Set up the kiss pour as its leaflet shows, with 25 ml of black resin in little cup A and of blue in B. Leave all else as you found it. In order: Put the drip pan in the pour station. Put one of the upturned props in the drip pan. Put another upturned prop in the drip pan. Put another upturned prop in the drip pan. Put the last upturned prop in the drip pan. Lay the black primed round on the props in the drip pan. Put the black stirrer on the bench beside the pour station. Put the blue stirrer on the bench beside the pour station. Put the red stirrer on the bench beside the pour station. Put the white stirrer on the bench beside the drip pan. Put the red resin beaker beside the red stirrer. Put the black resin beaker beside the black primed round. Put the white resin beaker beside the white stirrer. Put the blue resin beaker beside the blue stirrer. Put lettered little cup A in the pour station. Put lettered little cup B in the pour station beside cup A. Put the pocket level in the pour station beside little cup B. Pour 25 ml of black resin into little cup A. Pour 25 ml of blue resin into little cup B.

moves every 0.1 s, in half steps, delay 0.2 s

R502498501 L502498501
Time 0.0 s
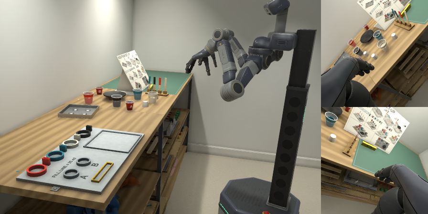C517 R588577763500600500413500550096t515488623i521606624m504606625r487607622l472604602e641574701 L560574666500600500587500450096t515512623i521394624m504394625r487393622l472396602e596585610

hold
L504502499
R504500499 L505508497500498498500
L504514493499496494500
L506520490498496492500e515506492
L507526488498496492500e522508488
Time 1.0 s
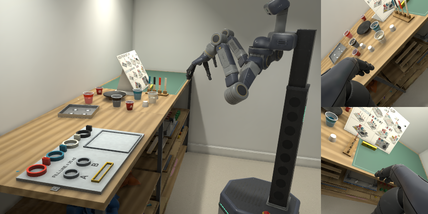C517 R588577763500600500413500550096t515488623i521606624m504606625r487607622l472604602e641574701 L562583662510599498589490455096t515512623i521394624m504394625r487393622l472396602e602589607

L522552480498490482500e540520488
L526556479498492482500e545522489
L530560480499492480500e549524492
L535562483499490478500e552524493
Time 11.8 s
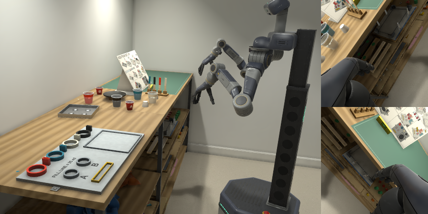C517 R599600811519597513402519506096t515488623i521606624m504606625r487607622l472604602e673594809 L577625694515599493576484436096t515512623i521394624m504394625r487393622l472396602e612605615

hold
R504496499
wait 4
Ri501500500r500495501
Rm501500500r500472499l501485506
Ri502500500m502500500r501440477l505454502
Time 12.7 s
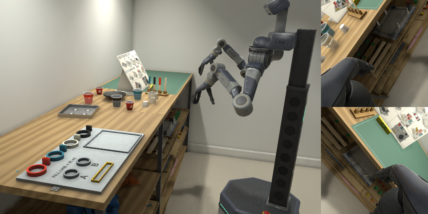C517 R599599811519597513402518506096t515488623i521606624m504606625r487606622l472604602e674594809 L577625694515599493576484436096t515512623i521394624m504394625r487393622l472396602e612605615

Rr502440452l507436478
Rr504464447l506451454
Rl504479458
Rl501499476
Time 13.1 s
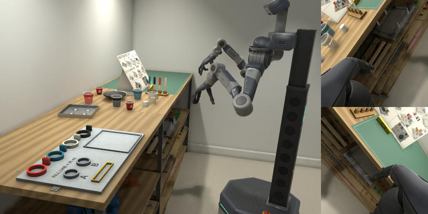C517 R599599811519597513402519506096t515488623i523606624m506606625r490540580l478540585e674594809 L577625694515599493576484436096t515512623i521394624m504394625r487393622l472396602e612605615

Rl500501492
R497496497499508504500t500506501i501490501m500493500r500500499 L500488502t500494501i500506501m500507500r500507500l500505503
R486486487497526511500t500512501i501485501m500488500 L497462505500500502500t500489501i500512501m500512500r500512500l500509505
R479480481494544516500i500486501m500488500 L486440512503502503500t500489501i500513501m500512500r500512500
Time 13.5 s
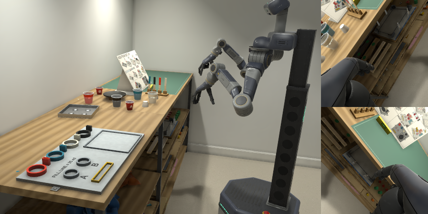C517 R599599811519597512402518507096t515488623i523605624m506606625r490540567l478539561e674594809 L577624694515599493576484436096t515512623i521394624m504394625r487393622l472396602e612605615

R476478479495552520500t500513500i500489500m500488500 L469426526503504505500t500487500i500512500m500512500r500512500l501510504
R477478481495552520500t500511500i500495500m500488500 L457422542504506507500t500488500i500511500m500512500r500512500l501510503e405446534
R476478479493550520500t500507500i500496500m500495500 L448428554504506509500t500488500i500511500m500512500r500512500l501509502e409440539
R481480482494542518500t500505500i500497500m500495500 L441436560504506509500t500487500i500511500m500512500r500512500l500513501
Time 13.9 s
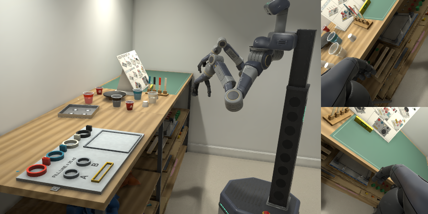C517 R593595806507600503410505542069t515504624i524587626m506589625r490540566l478539560e668595806 L570609700511599495574489434069t515495624i521412626m504411625r488411622l473409608e595596620

R491488490498522509500t500506500i500497500r500500499l501501499 L435444564504506509500t500489500i500512500m500512500r500512500l500512500
R499496496t500501500i500499500m501498500l501501500 L434454566504504507500t500490500i500512500m500512500r500512500l500511500
R502500500500500500500 L430462567504504507500t500491500i500507500m500511500r500510500l500509500
Rt500498500 L434472564504504509500t500492500i500506500m500505500r500505500l500505500e465464548
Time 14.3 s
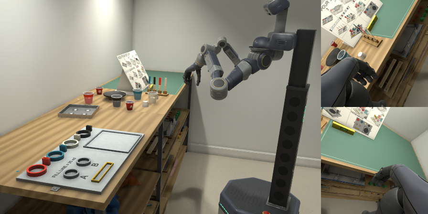C517 R590592803500600500419500559059t515511624i524584626m506585625r490540566l479539559e665595804 L556597714505600498572495431040t515482624i521427626m504426625r488426622l473424609e580585631

L444484555504504507500t500497500m500503500r500503500l500504500e475472539
L458492539503502505500t500497500m500501500e483484531
L480496517t500496499i500503499m500503499
Lt500499500i500501500m500501500
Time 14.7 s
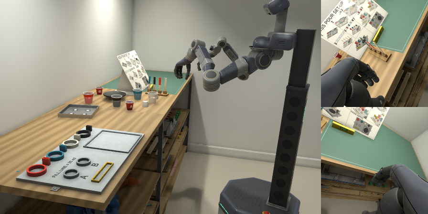C517 R590593804500600500419500559061t515509624i524584626m507585625r490540566l479539560e665595804 L543592727501600500570499429028t515475624i521432626m504432625r488431622l473430609e574579641

Lt500499500
Li500499500
hold
hold
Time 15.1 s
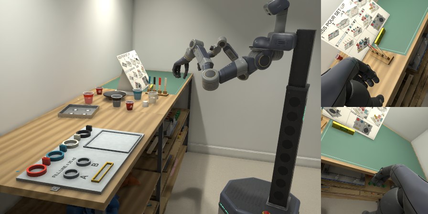C517 R590592803500600500419500559061t515509624i524584626m507585625r490540566l479539560e665595804 L542592727500600500570500429025t515474624i521433626m504433625r488432622l473430609e574578641

L501500498
L501500498
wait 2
B502502503
B509510512
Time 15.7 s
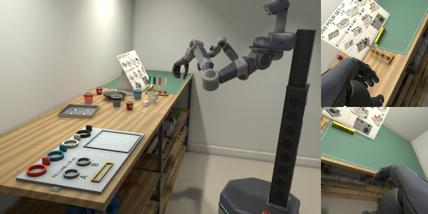C517 R590592803500600500419500559061t515509624i524584626m507585625r490540566l479539560e665595804 L542592727500600500570500429025t515473624i521433625m504433625r488432622l473430609e574579641

B519521527
L492504494 B528532539
B533537546
B533537545
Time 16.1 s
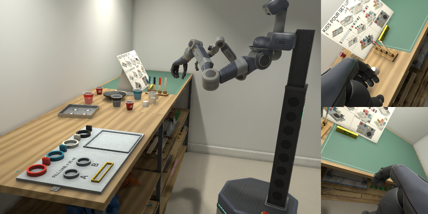C517 R582592799499600499417500556061t515509624i524584626m507585625r490540566l479539560e655595802 L537591721499600500573500432025t515473624i521433625m504433625r488432622l473430609e570579635

B528531538
B518520525
B507508512
B507506511
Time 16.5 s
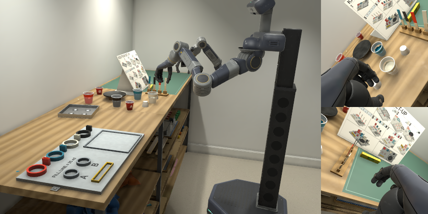C517 R546593775501600500410501544061t515509624i524585626m507585625r490540566l479539560e622595790 L512593692501600501581500442025t515473624i521433625m504433625r488432622l473430609e560579613

B518514522
B531524536
B539531544
B540532545
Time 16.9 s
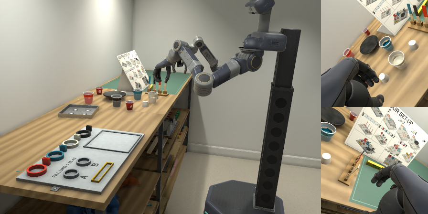C517 R537592767498600499408499539061t515509624i524585626m507585625r490540566l479539560e602595782 L508591681499600499585501447025t515473624i521433625m504433625r488432622l473430609e555579601

B534527539
B522518526
B509507512
B507503509
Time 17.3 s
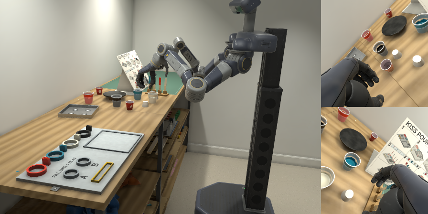C517 R505593742501600500404501527061t515509624i524585626m507585625r490540566l479539560e577595770 L487594654501600501591499458025t515473624i521433625m504433625r488432622l473430609e549579585

B516507518
B529515530
B539520539
B543522542
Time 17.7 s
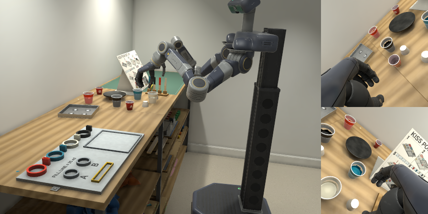C517 R499592735499600499402499522061t515509624i524585626m507585625r490540566l479539560e561595762 L485591646499600499593501463025t515473624i521433625m504433625r488432622l473430609e546579576

B540520540
B531516532
B519510521
hold
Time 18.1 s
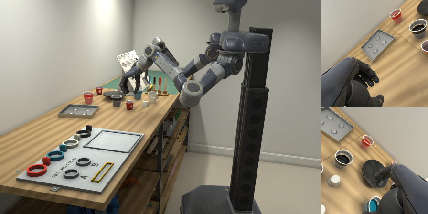C517 R472593711501600500401501511061t515509624i524585626m507585625r490540566l479539560e538595750 L468594621501600501596499473025t515473624i521433625m504433625r488432622l473430609e541579563

hold
hold
hold
hold
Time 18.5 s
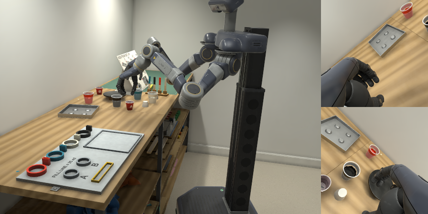C517 R468592704500600500400500507061t515509624i524585626m507585625r490540566l479539560e531596745 L467592614500600500597500477025t515473624i521433625m504433625r488432622l473430609e540579557

hold
hold
hold
hold
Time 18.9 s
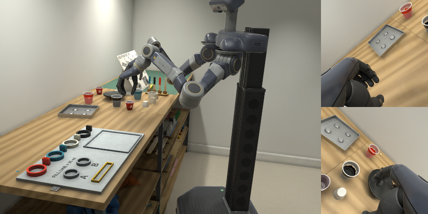C517 R467593704500600500400500507061t515509624i524585626m507585625r490540566l479539560e531595745 L467593614500600500597500477025t515473624i521433625m504433625r488432622l473430609e540579558

hold
L481508515500500502500
L460518531501502504500
L443524545501502506500
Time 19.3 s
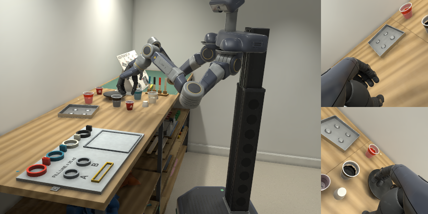C517 R467592704500600500400500507061t515509624i524585626m507585625r490540566l479539560e531595745 L467592615500600500597500477025t515473624i521433625m504433625r488432622l473430609e539579559

L433526554502502508500
L426526558502504510500
L426524558502504510500e461494551
L426524558502504510500e462490553
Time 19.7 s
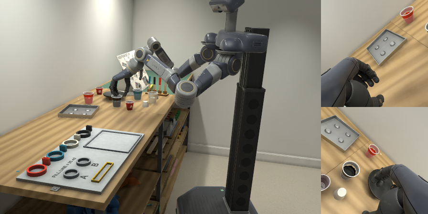C517 R467593704500600500400500507061t515509624i524585626m507585625r490540566l479539560e531595745 L455597623496600501597504475025t515473624i521433625m504433625r488432622l473430609e533579565

L426524558503504512500e465494556
L426528558503504514500e467496560
L428530557503504514500
L431538554504504516500
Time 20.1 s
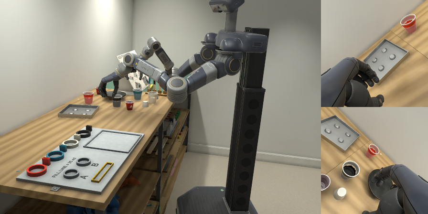C517 R467593705500600500400500507061t515509624i524585626m507585625r490540566l479539560e531596745 L438603636490599503595510472025t515473624i521433625m504433625r488432622l473430609e525578577

L436546549504504516500
L455552534503504512500
L476548518502504510500
L491530506
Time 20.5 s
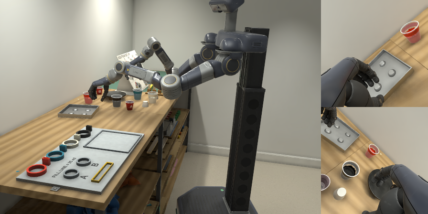C517 R467592705500600500400500507061t515509624i524585626m507585625r490540566l479539560e531595745 L421613649480598507593521469025t515473624i521433625m504433625r488432622l473430609e519579593

hold
hold
hold
hold
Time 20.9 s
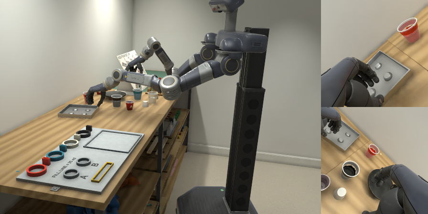C517 R467592705500600500400500507061t515509624i524585626m507585625r490540566l479539560e531595745 L418619651478597508592524468025t515473624i521433625m504433625r488432622l473430609e519581595

hold
hold
L503496497
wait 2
L502498500
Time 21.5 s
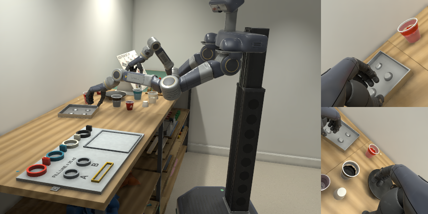C517 R467593705500600500400500507061t515509624i524585626m507585625r490540566l479539560e531595745 L418619651477597508592524468025t515473624i521433625m504433625r488432622l473430609e519581595

hold
L502510500
L501532498
L502548500502500501500
L502550500
L502536500
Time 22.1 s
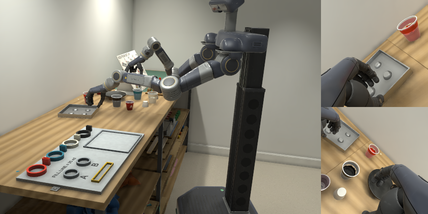C517 R467592705500600500400500507061t515509624i524585626m507585625r490540566l479539560e531595745 L418622650477597508592524468025t515473624i521433625m504433625r488432622l473430609e520582595

L504516499
hold
Lt500501500
hold
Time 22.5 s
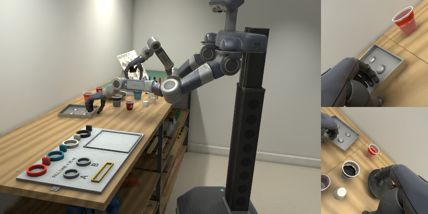C517 R467592705500600500400500507061t515509624i524585626m507585625r490540566l479539560e531595745 L418630651477597509591525468025t515473624i521433625m504433625r488432622l473430609e521585597

hold
Lt500498500i500503500m500504500r500504500l500504500
L502500500498498499500t500497500i500504500m500505500r500505500l500505500
Lm500505500r500505500l500505500
Lt500497500i500504500m500505500r500505500l500505500
Lt500497500i500504500m500505500r500505500l500505500
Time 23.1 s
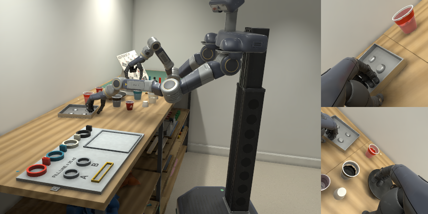C517 R467592705500600500400500507061t515509624i524585626m507585625r490540566l479539560e531595745 L418630651478597507592524469018t515470624i521436625m504437625r488436622l473435609e521585597

Li500504500m500505500r500505500l500505500
L504498499t500497500i500504500m500505499r500505500l500506500
Lt500497500i500504500m500505500r500505500l500506500
Lt500497500i500504500m500505500r500505500l500506500
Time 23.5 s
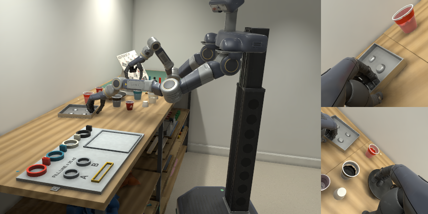C517 R467593705500600500400500507061t515509624i524585626m507585625r490540566l479539560e531595745 L418630651478597507592524469010t515467624i521441625m504443625r488442622l472441609e521585597

Lt499497500i500505500m500504500r500505500
Lt499496500i500505500m500503500r500504500
Li500500499m500502500l500501500
Lt500499500i500501500m499500500r500502500l500502500
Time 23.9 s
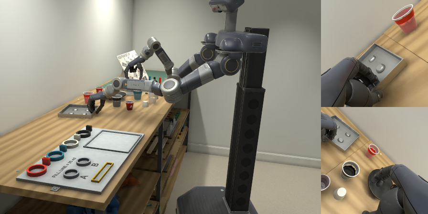C517 R467592705500600500400500507061t515509624i524585626m507585625r490540566l479539560e531595745 L418630651478597507592524469002t515464624i521445626m504448625r488448622l472446609e521585597

Lt501489496i499507497m500503498r500504500l500504500
L502496500501500504500t503477490i499515494m501506496
L504478499501500514500t504469484i499519491m501509495e507504480
L507458496502500526500e516514463
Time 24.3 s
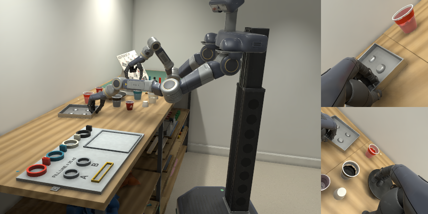C517 R467593705500600500400500507061t515509624i524585626m507585625r490540566l479539560e531595745 L418630651477597508592525469000t515461623i521446625m504449625r487452622l472450610e521585597

L517448485505500528500t503472486i500519491r501505497e524522455
L526446471503502522500t503474487m501510495r501506497
L536454446501504512500i503521491
L547468422501504504500r501504498
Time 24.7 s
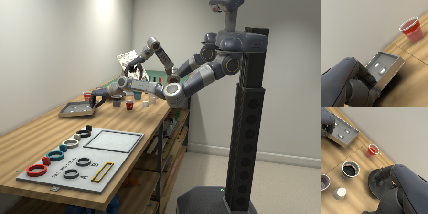C517 R467592705500600499400500507061t515509624i524585626m507585625r490540566l479539560e531595745 L419621649461592510587540469000t516458622i516445625m503449625r487453622l472451609e524588590

L552478413500506500500t501474487r501502499
L556482410500506500500e553504423
L556486410500506500500e558500426
L554488410e562500435
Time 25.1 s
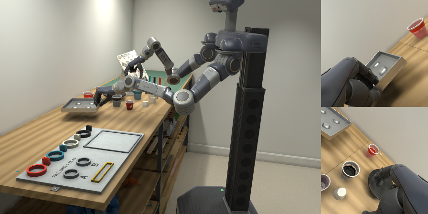C517 R467593704500600500400500507061t515509624i524585626m507585625r490540566l479539560e531595745 L429615632459590511584543466000t518459623i521445626m504450625r488454621l472451609e534592575

L554490412500504500500e564498441
L556492412500506500500t498474487i498520490m501508495
L556494410500506500500
L554494410500506500500
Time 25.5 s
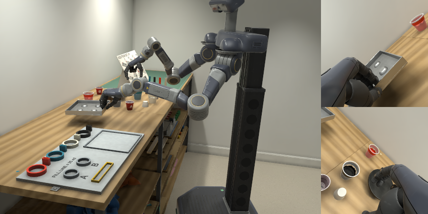C517 R467593704500600500400500507061t515509624i524585626m507585625r490540566l479539560e531596745 L442612610459590513583543463000t518459623i521445626m504450625r488453621l472451609e552592557

L554496410
L554496410500504500500
L554498412500506500500t497475488r501504498e565498478
L554498412500506500500
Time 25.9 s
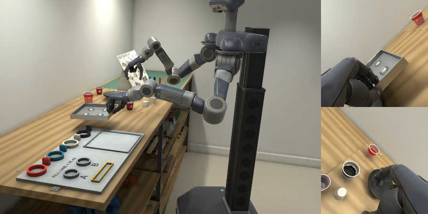C517 R467592704500600500400500507061t515509624i524585626m507585625r490540566l479539560e531595745 L454612590459590514581543461000t518459623i522446626m503450625r488453622l472451609e568593549

L554500412500504500500
L554502412500504500500
L554504412500504500500
L554508412500506500500t496474487e537502501
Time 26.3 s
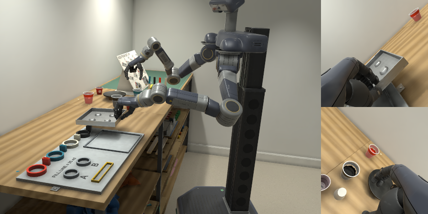C517 R467592704500600500400500507061t515509624i524585626m507585625r490540566l479539560e531596745 L466612571460590515580543458000t518459623i522446625m503450625r488453622l472451609e581595548

L553514415500506500500e531500499
L550518418500506500500e523502500
L540526436e513506503
L528530456500504500500t495475488m502509495e505506505
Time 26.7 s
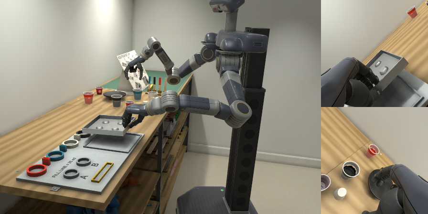C517 R467593704500600500400500507061t515509624i524585626m507585625r490540566l479539560e531595745 L475615554461590517579543455000t517459623i522446625m503450625r488453622l472451609e587595548

L516520480
hold
hold
hold
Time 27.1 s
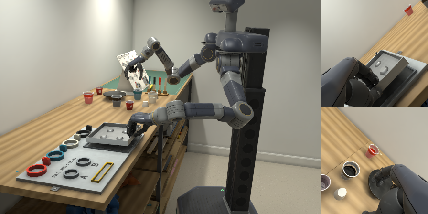C517 R467592704500600500400500507061t515509624i524585626m507585625r490540566l479539560e530595745 L480620546461590518578542453000t518459623i522446625m506450625r488453622l472451609e590596549

hold
hold
hold
L503496503500500502500
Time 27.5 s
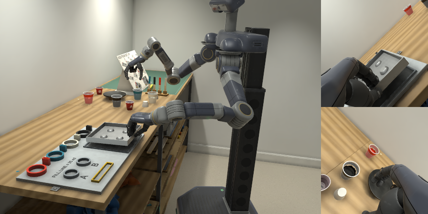C517 R467592704500600500400500507061t515509624i524585626m507585625r490540566l479539560e531595745 L480620546462591518578542453000t518459623i522446625m506450625r488453622l472451609e590596549

hold
hold
hold
L506498499494494501500t494475488i497519491r501505497
L511500493488490503500
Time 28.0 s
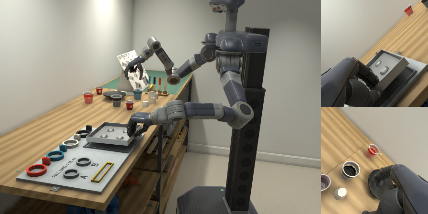C517 R467592704500600500400500507061t515509624i524585626m507585625r490540566l479539560e531596745 L480620546461590518578543453000t518459623i522446625m506450625r488453622l472451609e590596549

L513508495489492505500
L508514498493494504500t493474487i495517492
L499514502496502501500
L493510506498508500500
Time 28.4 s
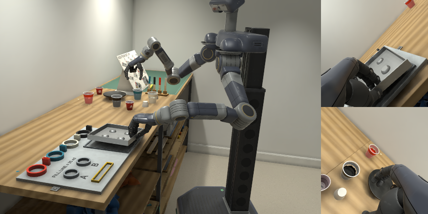C517 R467592704500600500400500507061t515509624i524585626m507585625r490540566l479539560e531596745 L482622544459591509580541455000t517461623i526447625m507450625r488451622l472451609e594599551

L490506509500512502500i492514494r501508496
L492502508502512501500
L495508503506504500500
L498514500510496500500t498474487i497517491r502509495
